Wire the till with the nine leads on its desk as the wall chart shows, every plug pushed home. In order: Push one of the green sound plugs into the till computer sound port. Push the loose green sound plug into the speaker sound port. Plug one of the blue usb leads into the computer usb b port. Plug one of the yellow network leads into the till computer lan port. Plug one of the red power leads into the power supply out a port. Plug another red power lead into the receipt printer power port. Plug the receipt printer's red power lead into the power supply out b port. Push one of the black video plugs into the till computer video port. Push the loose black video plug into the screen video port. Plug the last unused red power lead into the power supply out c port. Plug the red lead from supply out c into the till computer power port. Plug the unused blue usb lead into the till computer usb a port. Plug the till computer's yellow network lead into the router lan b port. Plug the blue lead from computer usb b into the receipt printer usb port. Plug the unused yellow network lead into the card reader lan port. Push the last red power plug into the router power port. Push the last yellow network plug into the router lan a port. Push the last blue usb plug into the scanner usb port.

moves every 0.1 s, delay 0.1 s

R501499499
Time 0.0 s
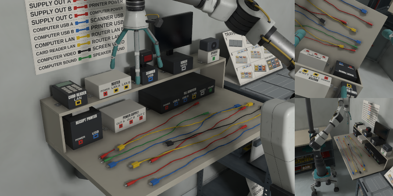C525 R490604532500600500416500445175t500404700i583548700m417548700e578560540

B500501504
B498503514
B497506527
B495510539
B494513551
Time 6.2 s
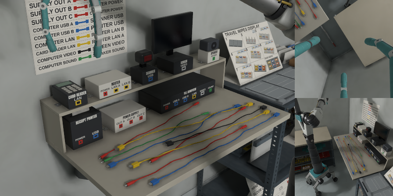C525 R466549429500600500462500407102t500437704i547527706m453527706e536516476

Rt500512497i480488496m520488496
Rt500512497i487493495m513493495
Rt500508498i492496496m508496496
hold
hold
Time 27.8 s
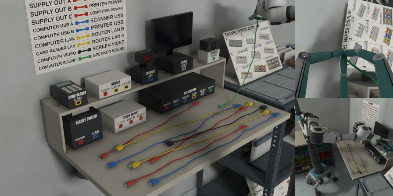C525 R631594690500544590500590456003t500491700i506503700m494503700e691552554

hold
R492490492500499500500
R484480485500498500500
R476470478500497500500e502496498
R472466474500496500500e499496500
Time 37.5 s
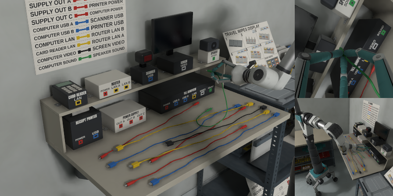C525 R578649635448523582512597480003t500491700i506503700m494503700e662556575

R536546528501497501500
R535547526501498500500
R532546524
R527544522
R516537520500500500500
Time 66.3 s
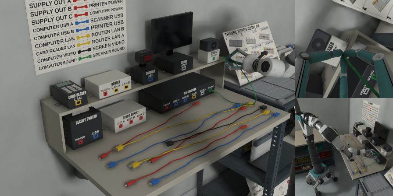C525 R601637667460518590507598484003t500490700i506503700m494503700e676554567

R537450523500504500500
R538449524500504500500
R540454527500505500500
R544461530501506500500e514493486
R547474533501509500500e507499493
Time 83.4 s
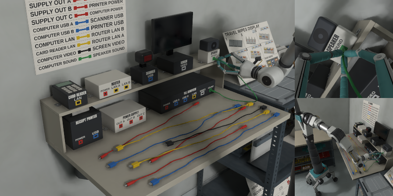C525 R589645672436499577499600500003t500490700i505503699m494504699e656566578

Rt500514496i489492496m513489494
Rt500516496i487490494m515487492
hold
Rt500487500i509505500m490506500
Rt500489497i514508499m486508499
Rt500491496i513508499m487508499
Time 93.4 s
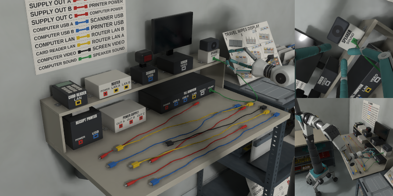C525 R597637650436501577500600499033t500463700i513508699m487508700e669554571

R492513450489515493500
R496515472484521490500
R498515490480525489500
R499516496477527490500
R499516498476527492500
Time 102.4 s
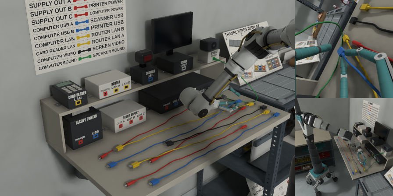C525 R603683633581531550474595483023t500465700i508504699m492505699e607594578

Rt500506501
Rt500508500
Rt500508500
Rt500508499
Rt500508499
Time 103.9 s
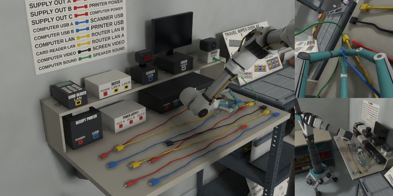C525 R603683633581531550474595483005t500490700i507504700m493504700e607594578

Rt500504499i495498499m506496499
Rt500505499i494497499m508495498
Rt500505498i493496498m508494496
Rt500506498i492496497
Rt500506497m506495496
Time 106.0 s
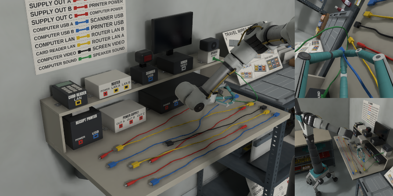C525 R597675629579531553475595482003t500492699i506504700m493504700e608589580

R490498492497481499500
R488499491497478499500
R488499491497478499500
R488498491497478498500
R489498491497478498500
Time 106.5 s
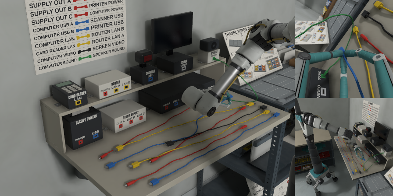C525 R591675627560533573483594471003t500492699i506504700m493504700e613586581

R489498492497477498500
R489498492497477498500
R489498493498477497500
R488499493498477497500
R489499493498478497500
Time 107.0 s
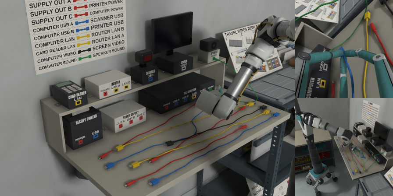C525 R584675625533535588498593464003t500491699i506504700m493504700e621584582

R489499493498478497500
R490498493498478497500e528495500
R489498494498477497500e530495499
R490498495499477497500e530493499
R489498495499477497500e529493498
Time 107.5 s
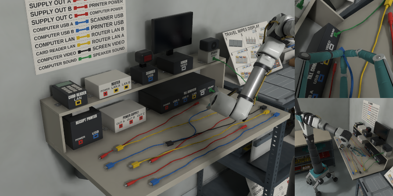C525 R577675623504537593516591463003t500491699i505504700m493504700e631581582

R489498495499477496500
R489498496500477496500
R488498497500477497500
R486499499500477497500
R485499501500477497500
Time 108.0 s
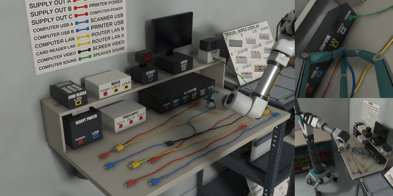C525 R570675622477538590531590469003t500491699i505504700m493504700e640578581

R484500504500479497500
R483505508500483497500
R481511512500487498500
R482514514500492499500
R485514513
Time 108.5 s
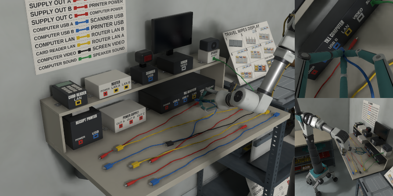C525 R560678625453540579543588481003t500492699i505504700m493504700e643576581

R491509508
hold
R500499500
hold
hold
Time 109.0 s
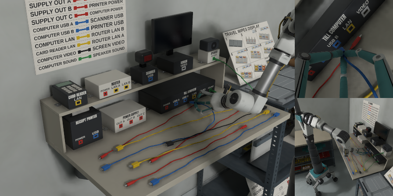C525 R557681628452540578544588482003t500492699i505504700m493504700e641577581

R497496503500500497500
R494494506499499494500
R493492508499499493500
R493492508499499493500
R494495507500500495500
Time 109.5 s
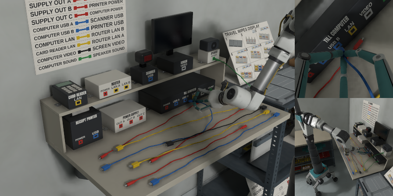C525 R555680631454544577549585481003t500492699i505504700m493504700e642576581

R494497506
hold
hold
hold
hold
R499500499
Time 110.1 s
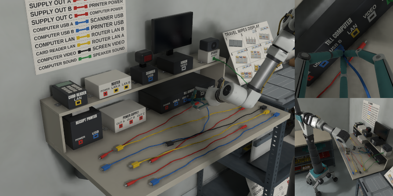C525 R553680633456546577552583481003t500492699i505504700m493504700e641576581

R498501499
R497501499
R498500500
R498500500
R499500500
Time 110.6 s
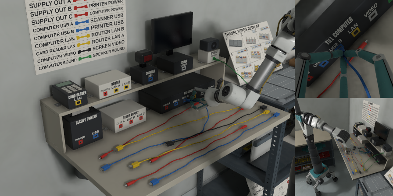C525 R552681633456546577552583481003t500492699i505504700m493504700e640576581

R499501500
R499502500
R500502500
R500502501500499501500
R501503501501497506500
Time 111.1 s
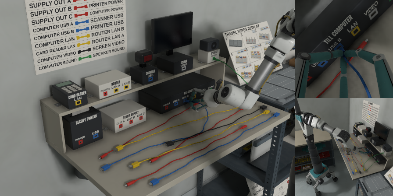C525 R552682634456546577552583481003t500492699i505504700m493504700e639577582

R502505502502494511500
R503506502503492515500
R503504502502491515500t500498502i501497499m503499500
R501502501501493511500i501496498m505498499
Rt500499502i501494497m507497498
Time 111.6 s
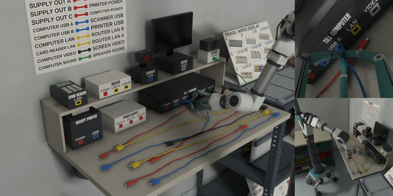C525 R552683634442534574539591488004t500491699i506504700m492504700e639580581

Ri499495498m509495497
Rt500503500i496497499m509495497
Rt500505498i493499500m508494497
hold
Rt500504498i496503501m497499500
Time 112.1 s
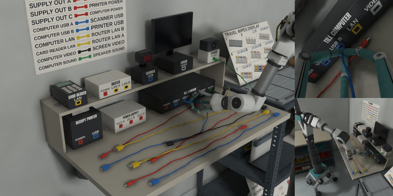C525 R552683634439533572536592489004t500489701i507502700m496504700e639580581

Rt500505497i495504500m496498500
R501498498t500505497i494504499m495496499
R503498495t500505497m497493498
R506498492i498498498m501492497
R509498489t500503500i501494499m507493497
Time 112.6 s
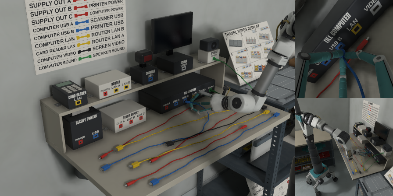C525 R552683634439533572536592489005t500492698i503507699m488502700e639580581

R508499490
hold
hold
R500498498
hold
hold
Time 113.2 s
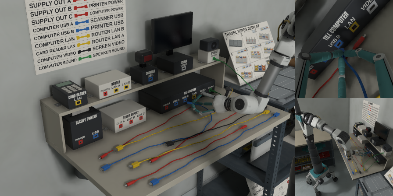C525 R555684631439533572536592489004t500492699i505503699m489500699e640580581

R500496499500500498500
R499493500500500494500
R498489502500501489500
R497487503500501485500
R497486503499501485500
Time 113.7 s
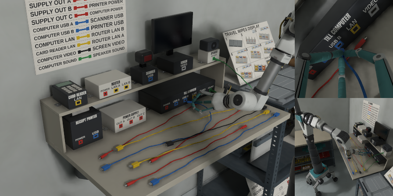C525 R554682632443538573544589488004t500492699i505503699m489500699e642578581

R497488502499501487500
R497491501499501490500
R496496502
R496498502500500497500
hold
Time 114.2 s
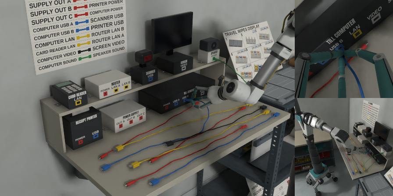C525 R553679633451548573558580486004t500492699i505503699m489500699e645573581

hold
hold
R500496500501499496500
R499495500502498493500
R499495500502497492500
R499496499502498493500
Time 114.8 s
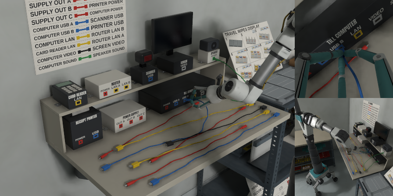C525 R553679634452549572562578488004t500492699i505503699m489500699e645573581

R499496499502498495500
R499497499
hold
hold
R501500498500501503500
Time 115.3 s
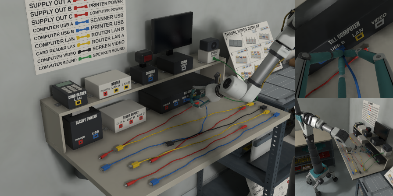C525 R552679634454551572567574491004t500492699i505503699m489500699e645573581

R502501498500502505500
R502502498500502507500
R502501498500502506500
R501500498500501504500
hold
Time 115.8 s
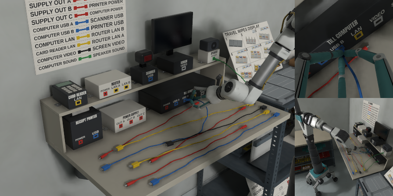C525 R553679634452548573561578490004t500492699i506503699m489500699e644574581

R500498499500500501500
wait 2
R500498499
R499499500
hold
R498500500
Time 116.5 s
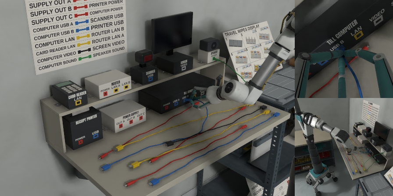C525 R552680634451547573560579489004t500492699i506503699m489500699e644574581

R498500500
R498501501t500499500i500501500m509505500
R498503501t500499501m510505501
R498504501500499500500t500498501i499500501m510505501
R500505501502493500500t500498501i496499499m509502499
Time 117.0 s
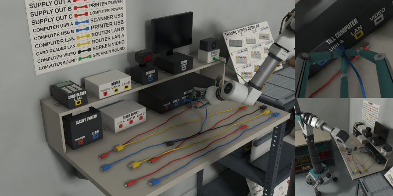C525 R552681635451547573561579490007t500491700i509505701m495507701e643575581

R501505502503488500500i492496498m508497497
R502503501503489500500t500501500i490495497m504493497
R501501500502493500500
Rt500504498i502500500m496495499
Rt500506497i505501501
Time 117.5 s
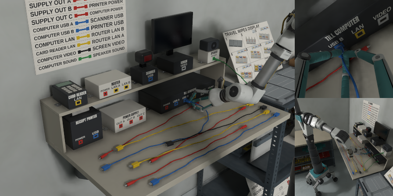C525 R552683635443545568561579499003t500489700i503502699m496507701e644575581

Rt500508497i508502502
Rt500507498i507502503m501495499
R499498499i501500501m502491498
Rt500503500i496499499m503488497
R499499500
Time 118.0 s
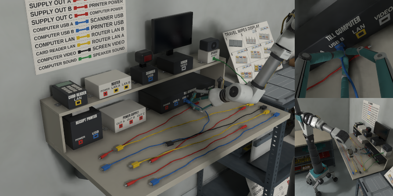C525 R552683635442545568561579500006t500494699i510504701m493507700e644575581

R498499501
R497499503
R497499504t500498500m503496499
R497499504500500500500m504494499
Rt500496501m506491498
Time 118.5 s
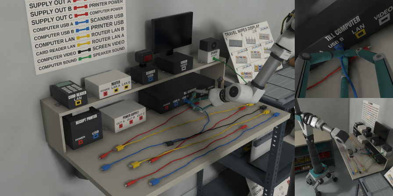C525 R552683636442545568562579500004t500492699i506503700m493507700e644575581

Ri499500500m505489498
Rt500499501m504487498
Rt500503500
hold
hold
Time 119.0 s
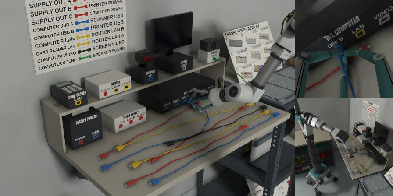C525 R552683636442546568562579499005t500488701i506503700m495504700e644575581

R497497501
R499497498
hold
R499498498
hold
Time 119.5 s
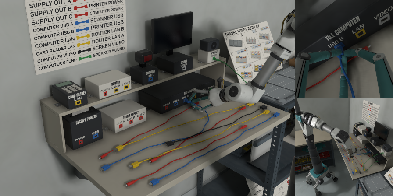C525 R552683635443546568562579499005t500487701i506503700m495503700e644575581

hold
Rt500495499i505503499m495503499
Rt500496498
Rt500496498i506504500
Rt500493500m494503500
Rt500492502m494503501
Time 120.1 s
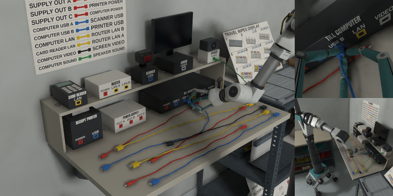C525 R552683635442545568562579500018t500481699i512507699m489506699e644575581

Rt500495501m497501501
Rt500501500
Rt500503499
hold
Rt500502499
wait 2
R501499498499502507500
R501501497498505515500
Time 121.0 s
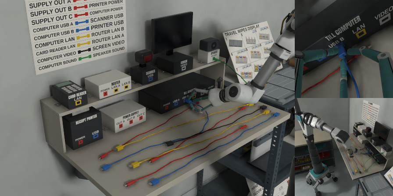C525 R552683635442545568562579500021t500480699i513507700m486507700e644575581

R501503496497506520500e485513501
R501503495496506521500
R501502496496506522500
R502503496496507522500
R501503496497507522500
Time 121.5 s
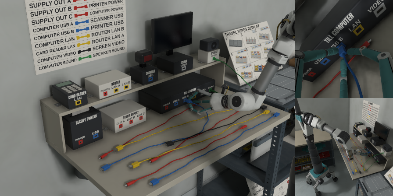C525 R552684635437532571538592491021t500480699i513507700m486507700e639580581

R501502496497507520500
R501501496498504514500
R501499497499502507500
hold
hold
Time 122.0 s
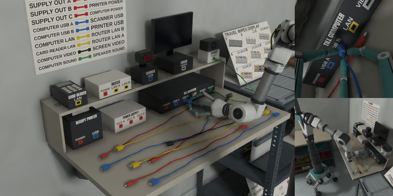C525 R552684634436519575512598485021t500480699i513507700m486507700e634587580

hold
R500498499
R499498500
hold
R499498500
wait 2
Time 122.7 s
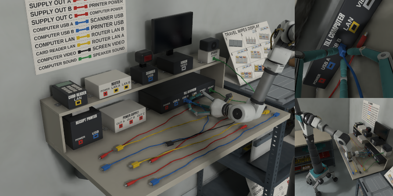C525 R551684634437519575512598485021t500480699i513507700m486507700e634588580

hold
Rt500505501i494497500m507497500
hold
Rt500506501i494496500m507496500
Rt500507500i494496500m506496499
Rt500506499i494495499m507495498
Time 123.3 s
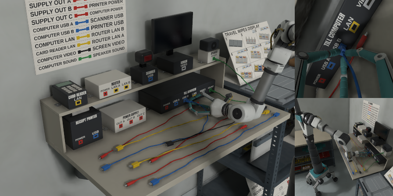C525 R551684634437519575512598485008t500486701i507504700m492504700e634588580

Rt500509498i493495499m509495497
Rt500512496i493494497m509494496
Rt500513495i494494496
Rt500513495i496494497m506493496
Ri497493497m505492496
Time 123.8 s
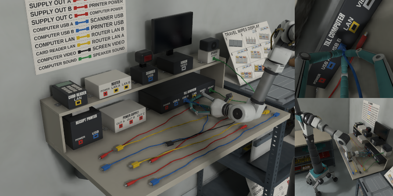C525 R552684634437519575512598485003t500491699i506505701m496505700e634588580

hold
hold
R500498500
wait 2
R499499500
R498500500
R497500500t500498501i498498499m504493497
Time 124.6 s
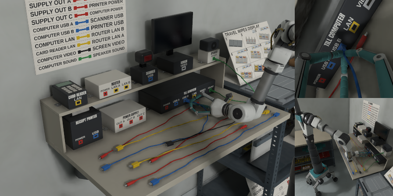C525 R551684634437519575512598485002t500493698i507505700m495504699e634588580

R496500500t500497502i497496498m503495498
Ri496495497m502497499
R497500501t500499502i496494497m502500500
Rt500500501i495495497m501501500
Rt500499501i495494497m501499499
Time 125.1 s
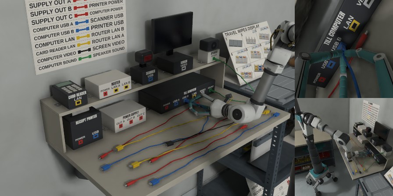C525 R551684633437519575512598486002t500491700i506503699m495502699e633588580

hold
R498499502
R499498500
R500498499
hold
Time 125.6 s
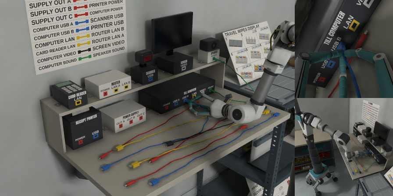C525 R551684633437519575512598486002t500490700i506503699m495501698e633588580

R501498499t500499501i500501501
hold
Rt500499501i499502502
Rt500498501i498501501
Rt500496500i502503501m497504502
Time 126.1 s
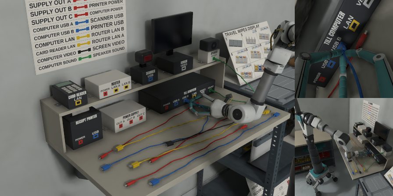C525 R551684633437519575512598485003t500489701i506505701m495501698e634588580

Rt500495499i505503499m493506501
Rm494505501
Ri503500499
Rt500501500
Rt500502500
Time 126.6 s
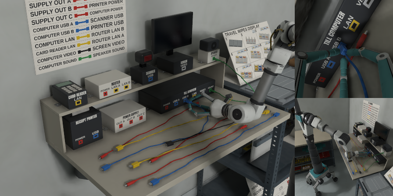C525 R551684633437519575512598485014t500486700i511507700m489506699e634588580

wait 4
R501497499499500499500
R502496500498500498500
R502495501497500498500
R502495500497500498500
R501496499
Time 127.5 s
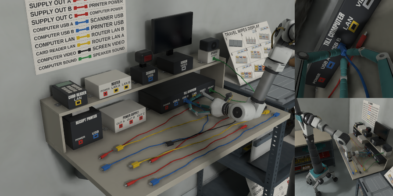C525 R552684634437522575514598483014t500486700i511507700m489506699e635586580

hold
Rt500501499
hold
hold
R501499499499500499500
R501500500498500498500
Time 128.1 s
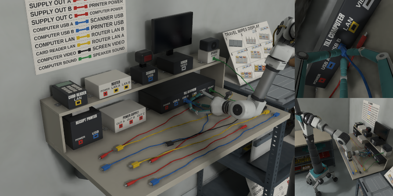C525 R552684634437524574515597482013t500487699i511507700m489506699e636585580

R501501501497500497500
R501501500497500497500
R501500500
hold
hold
